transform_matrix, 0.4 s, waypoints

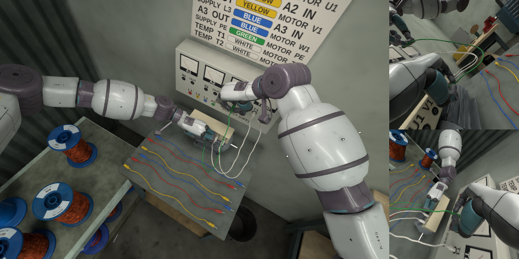R 794 -61 346, 26 -8 -96, 4 100 -7, 0, tips 24 44 134, 27 70 136, 9 54 83. L 754 -16 134, 25 -55 -79, 1 82 -57, 0, tips 24 -45 134, 27 -69 137, 9 -54 93. Base. Camera 336 -116 879, 49 20 -85, 49 -87 8
right matrix: -0.965 0.040 0.260 0.794 0.020 0.996 -0.081 -0.061 -0.262 -0.073 -0.962 0.346; gripper: 0.000; thumb: 0.024 0.044 0.134; index: 0.027 0.070 0.136; middle: 0.009 0.054 0.083
left matrix: -0.967 0.009 0.253 0.754 -0.137 0.823 -0.552 -0.016 -0.213 -0.568 -0.795 0.134; gripper: 0.000; thumb: 0.024 -0.045 0.134; index: 0.027 -0.069 0.137; middle: 0.009 -0.054 0.093
base: 0.000 0.000 0.000

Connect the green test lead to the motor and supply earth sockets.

right matrix: -0.965 0.042 0.258 0.794 0.022 0.996 -0.081 -0.061 -0.261 -0.072 -0.963 0.346; thumb: 0.024 0.047 0.132; index: 0.028 0.067 0.134
left matrix: -0.967 0.009 0.254 0.756 -0.137 0.823 -0.551 -0.017 -0.214 -0.568 -0.795 0.134; thumb: 0.026 -0.060 0.127; index: 0.030 -0.055 0.128; middle: 0.009 -0.054 0.087
